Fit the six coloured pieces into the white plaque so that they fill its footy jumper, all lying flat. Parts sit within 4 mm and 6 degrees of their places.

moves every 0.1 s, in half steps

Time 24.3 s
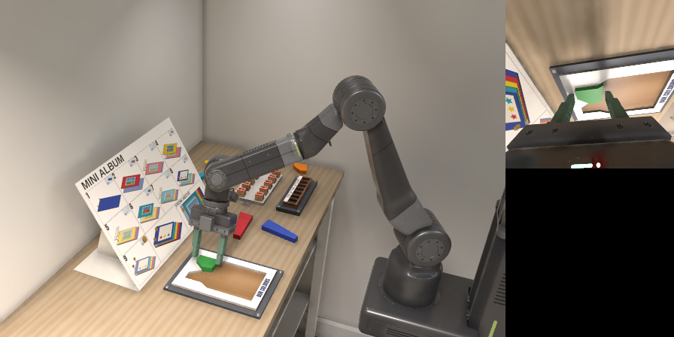C528 R483716525489595471592499461057e568608535

R519440533504518498500
R534442559503524503500
R545454583504528505500
R550466596505528506500
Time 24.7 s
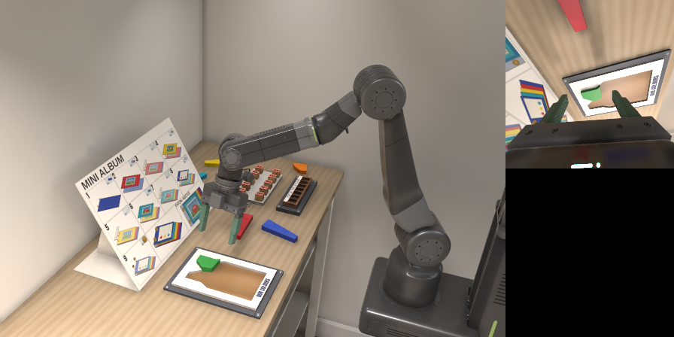C528 R488705535484595475585501447083e580601539

R553478597505528506500
R555484600507528506500
R555486600507528506500
R555488600509526505500
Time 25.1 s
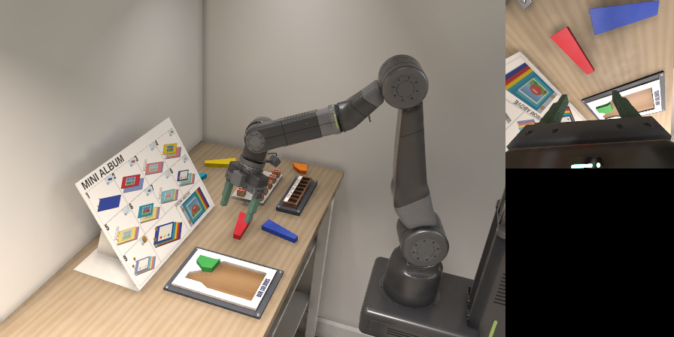C528 R499700556475595483572507431083e593597544

R556488602511526504500
R554490603512528501500
R554492603509528500500
R553496601508526498500
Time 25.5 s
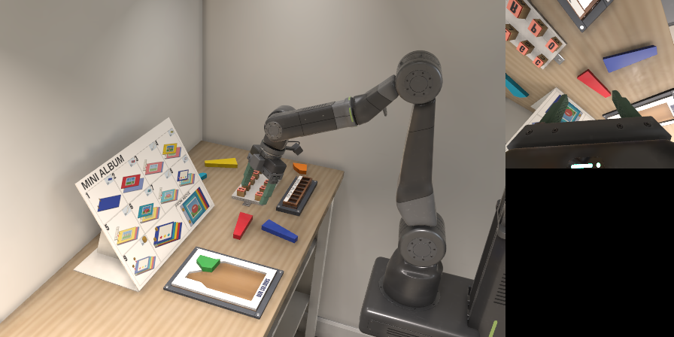C528 R512698581470595496554514417083e601595547

R554496603505526497500
R554498603504526494500
R554502603501526493500
R553504601500526491500
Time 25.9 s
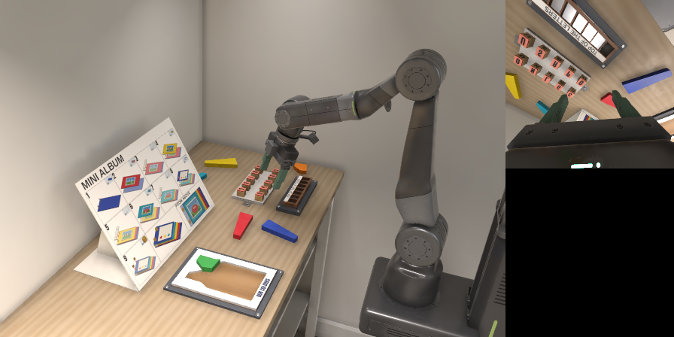C528 R524698603473596504538514408083e603595551

R553504601498526490500
R553506601497526488500
R553508601496526486500
R552510599493526485500
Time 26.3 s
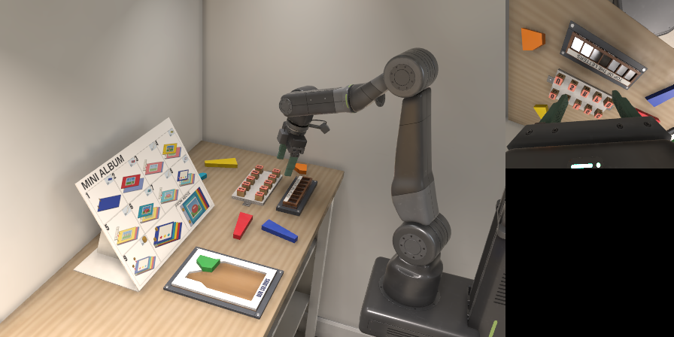C528 R535699625482598505520509402083e599597559

R551512597492526486500
R550514596493524485500
R549516592493522485500
R543520579494522487500
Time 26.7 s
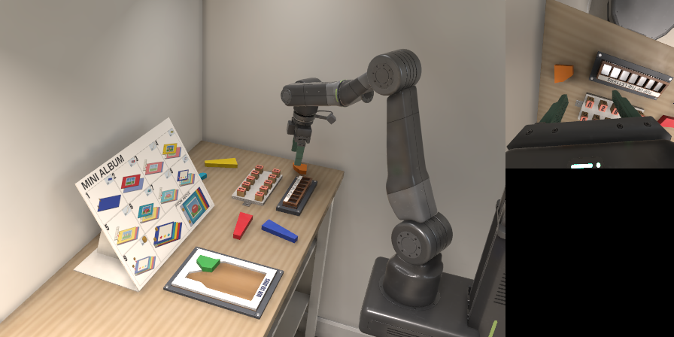C528 R546702646493600501503501400083e593602574

R536526565495522489500
R527530545498520492500
R518532529500518496500
R508524514501512497500
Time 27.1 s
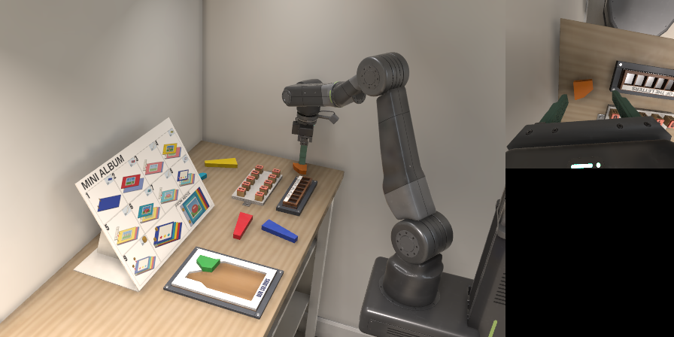C528 R552709657499600499488499401083e589607584

R503516503501506497500
R501508497502502499500
hold
hold
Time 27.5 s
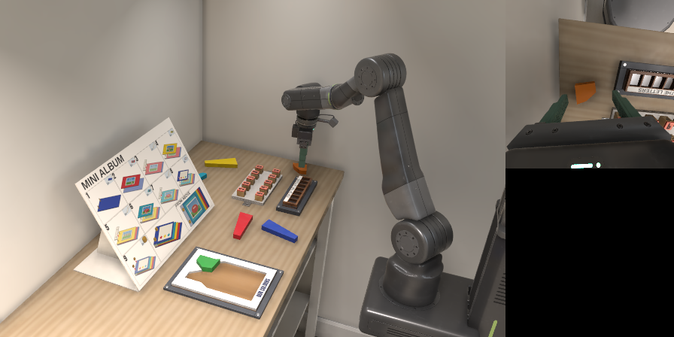C528 R553711658500600500485500401083e588608585

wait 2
R500498496
hold
R500498496
hold
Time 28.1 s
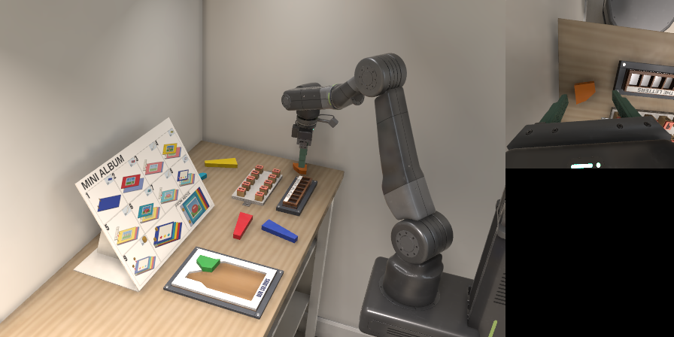C528 R552711658500600500485500401083e588608585

hold
hold
R501508497
R500518496
R500532496
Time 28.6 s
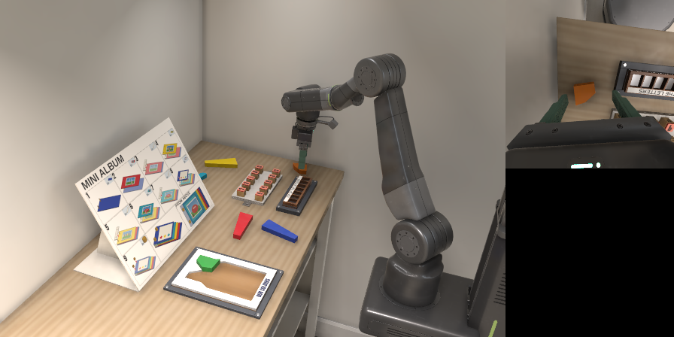C528 R552713657500600500485500401083e588608585

R500538496502500499500
R501532497
R501522497
R501510497
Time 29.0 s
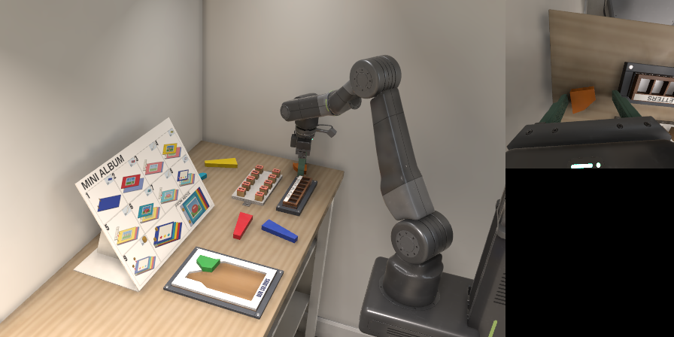C528 R552720657500600500485500401083e586610587

hold
hold
R501496497500498500460
R501498497500498500460
R502498499500500500460
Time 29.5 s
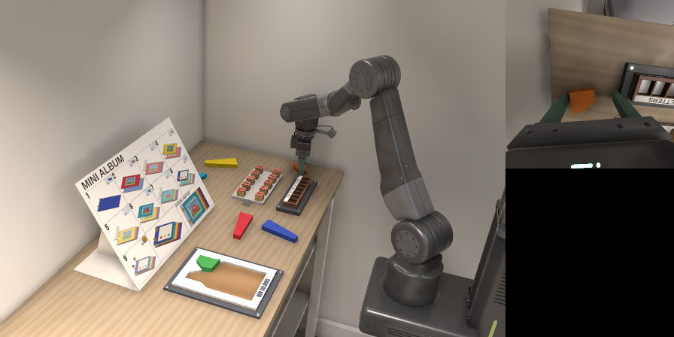C528 R552721657500600500486500401083e586610587

hold
R501498497500500500480
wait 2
R501498497500500500494
hold
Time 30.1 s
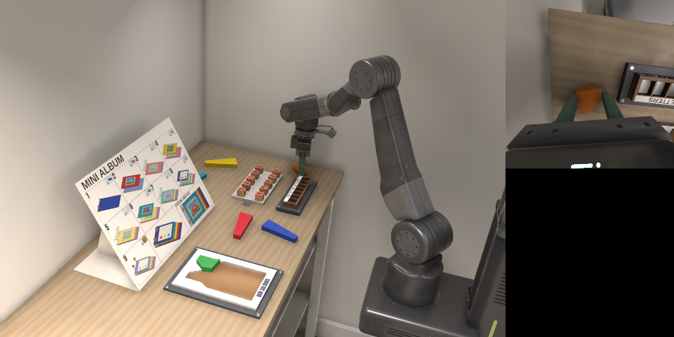C528 R552721657500600500486500401046e586610587

hold
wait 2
R501488497500504500490
R500474496501506502500
R494452487503512503500
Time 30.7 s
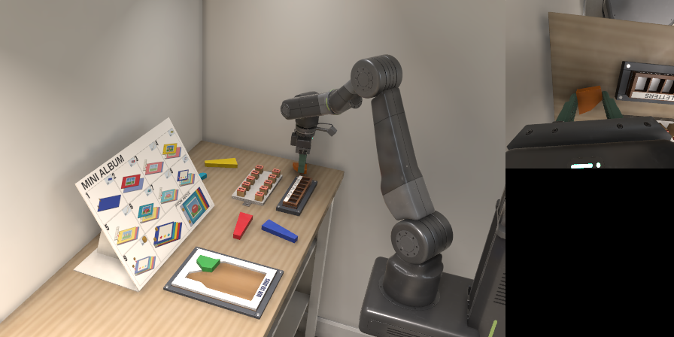C528 R552717657499600500482500402045e586609586

R488436475503520503500
R477434451505528506500
R467442429507532510500
R460458413508534512500
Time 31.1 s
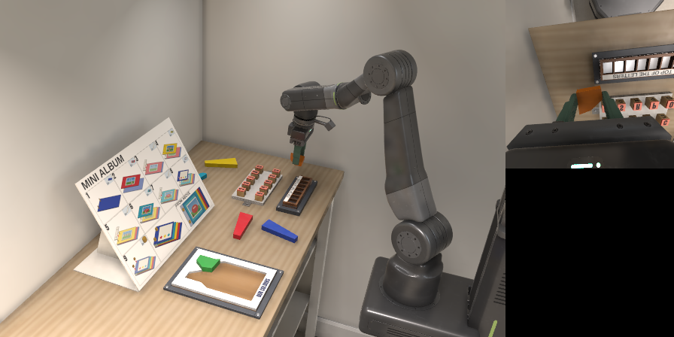C528 R546704645495600506462503408045e592603574

R455472406507532515500
R453482403505532515500
R453484403503532516500
R453486403500530515500
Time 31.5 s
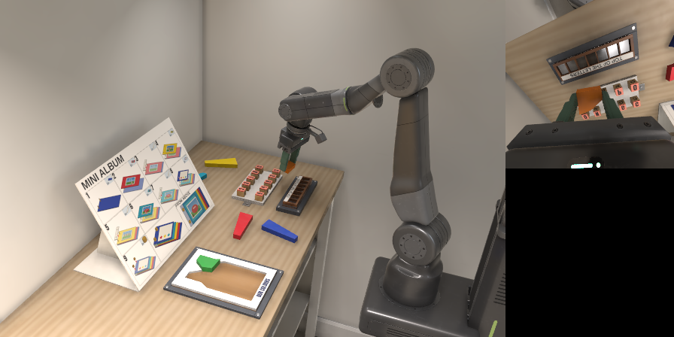C528 R536700624486598512440501420045e598597559

R452488401499530516500
R451490402497530517500
R451490402492530517500
R451492402490530516500
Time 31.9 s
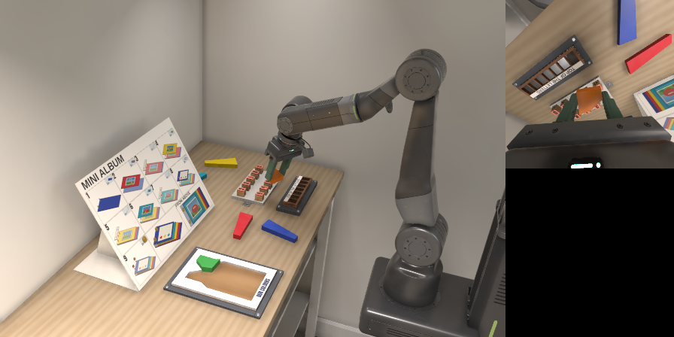C528 R525698603477597513424491435045e603595550

R452494401488530512500
R451494399489530509500
R450496400488528508500
R451498402485528507500
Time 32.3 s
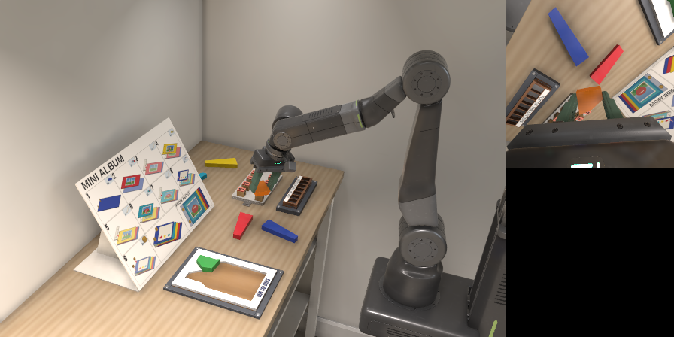C528 R515697582474596511413481454045e604594545

R451500402484530503500
R451502402483530501500
R449504403482530499500
R449504403482530495500
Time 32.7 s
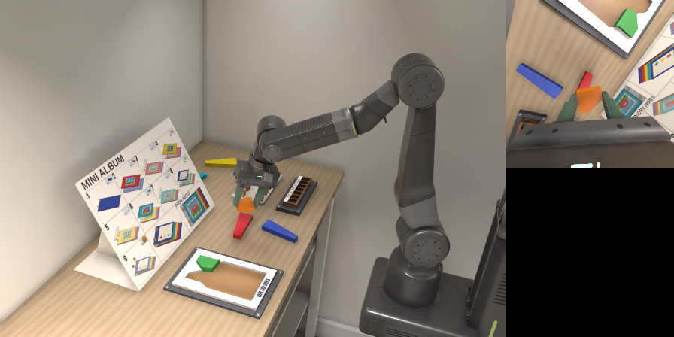C528 R504698560475597505405477478045e598595541

R451506402483532492500
R451508402485532491500
R451508404489530490500
R452508405491530489500
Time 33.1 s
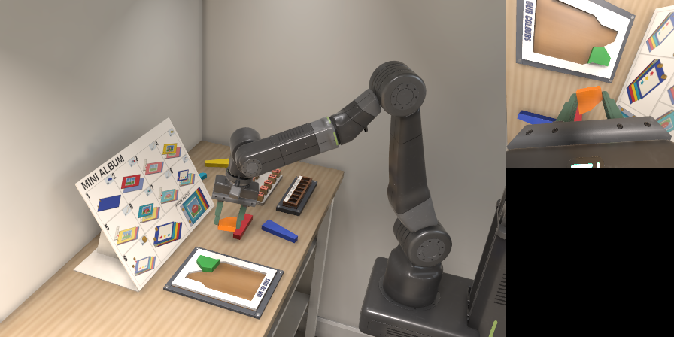C528 R493700539483599501401483503045e587599536

R454510404492530486500
R456514408493530485500
R458520414494530487500
R465528428497528488500
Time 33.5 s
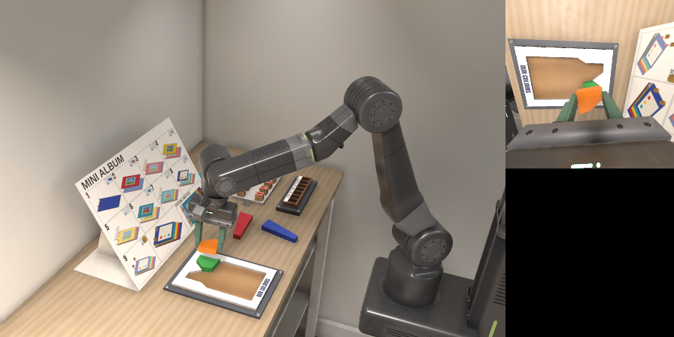C528 R484704520494600500403494525045e573605528

R472534444498526490500
R482536464497524493500
R491534480498518496500
R498526492500512500500
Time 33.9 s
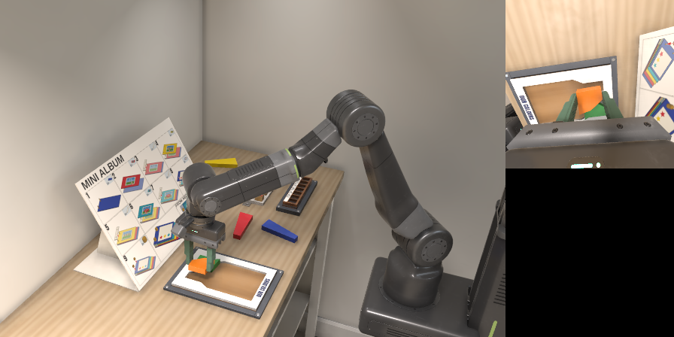C528 R480712512499600499408499540045e564612522

R501516497498506501500
R503506501498502501500
hold
hold
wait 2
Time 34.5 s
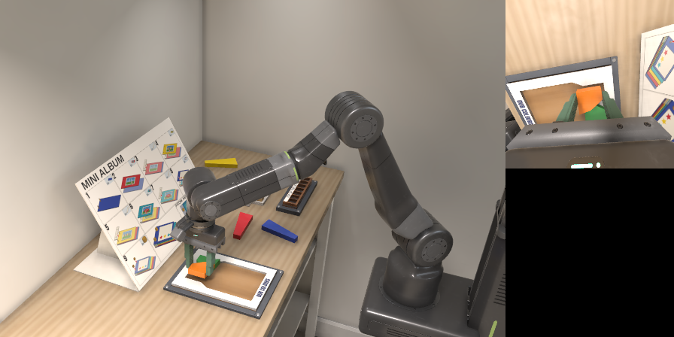C528 R480713512498600499409499542045e563612522

hold
R504496505
hold
hold
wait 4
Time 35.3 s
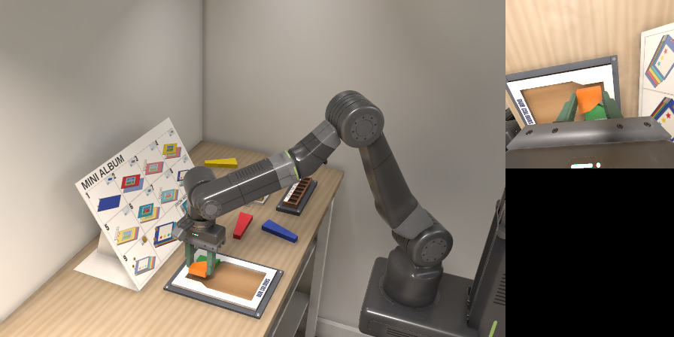C528 R480713513498600499409499542045e563612522

R503508501504502498500
R503518503506502499500
R503522501
R503518501502500499500
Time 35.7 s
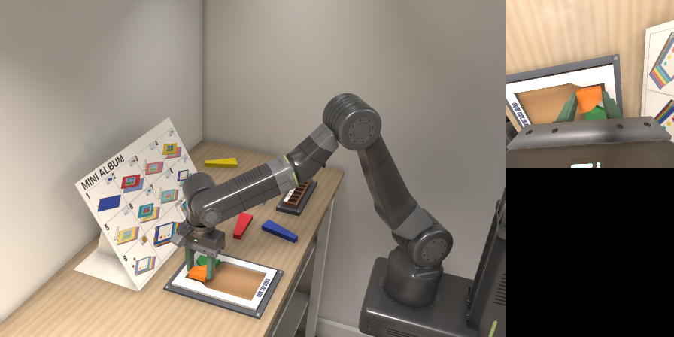C528 R480717513499600502410498543045e562613521

R501512502
R499504503
R496500502
R493500503
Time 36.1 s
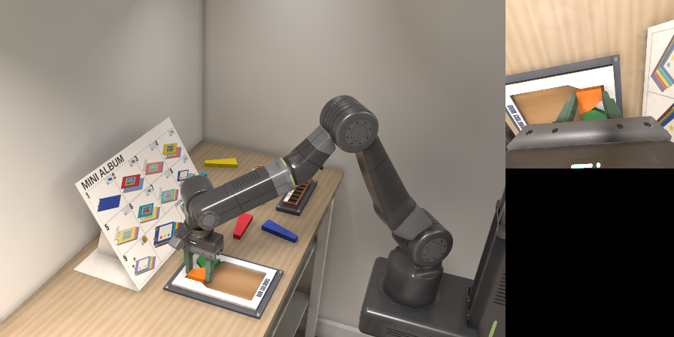C528 R479719513500600502410499543045e560614521

R493500503
R495500503
hold
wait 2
R501500502501500502510
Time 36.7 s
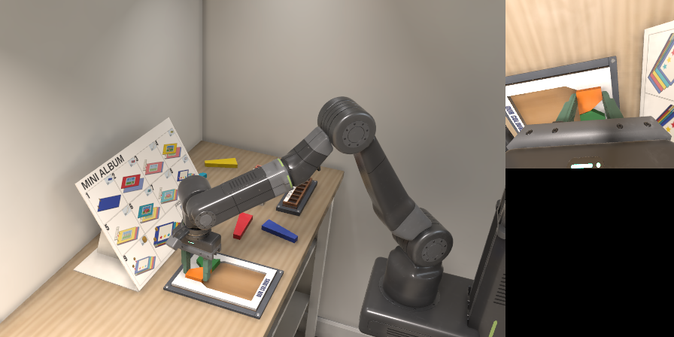C528 R478719513500600502410499543046e559615521

R501500502501500502507
hold
R503500501500500500500
hold
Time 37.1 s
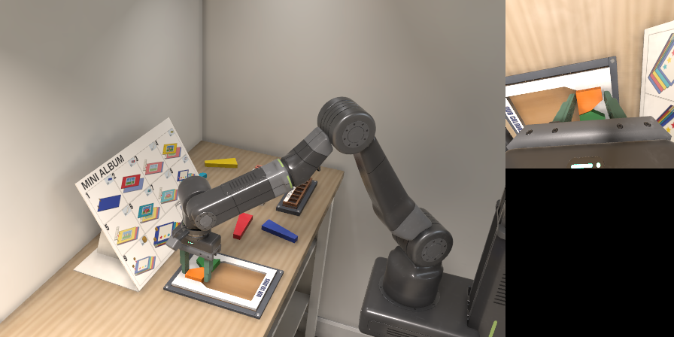C528 R478719513500600502410499543053e559615521

hold
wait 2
R502488504
R503474505499502503511
R506454517496504506500
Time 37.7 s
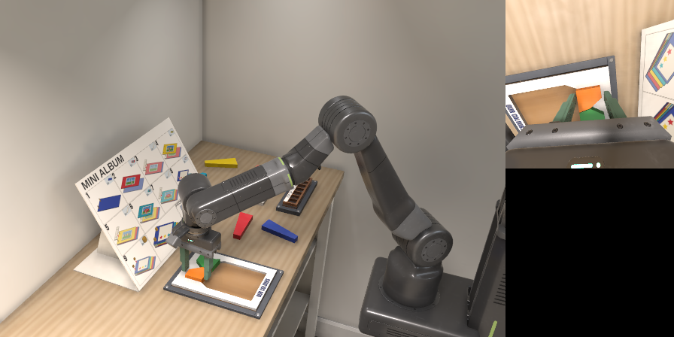C528 R478716514499600502410498543053e560614521

R511440533494508511500
R515444561492512517500
R521456585490514522500
R524472599489516525500
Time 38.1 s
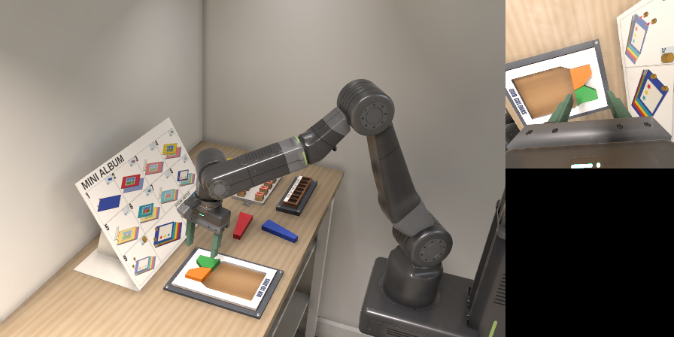C528 R480706526487599497414491550064e571606530

R523484604491516524500
R520490605494514520500
R516488607495512518500
R512488609500512515500
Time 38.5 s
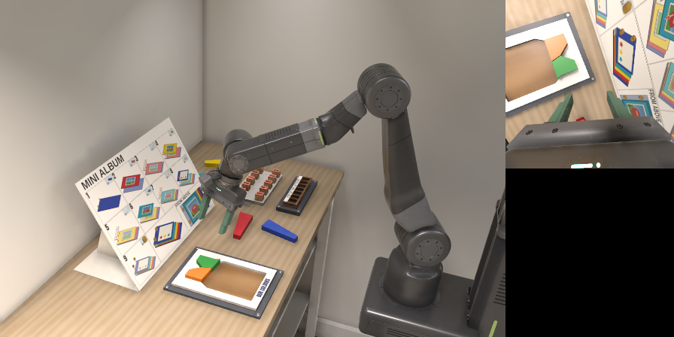C528 R484703548471595493422481560064e581601539

R509488610503512512500
R506488609503510507500
R503488611504508505500
R500490610501506502500
